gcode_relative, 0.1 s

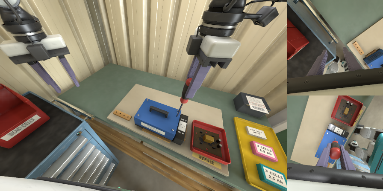R 410 -106 280, 0 0 -100, -100 1 0, 29. L 400 350 256, 0 0 -100, 68 -74 0, 53. Base. Head 8 45. Camera 151 11 497, 70 10 -71, 14 -99 0

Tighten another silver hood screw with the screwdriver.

T1 G91 G1 X2.6 Y-1.8 Z0.9 A0.1 B0.0 C7.7 S0.0
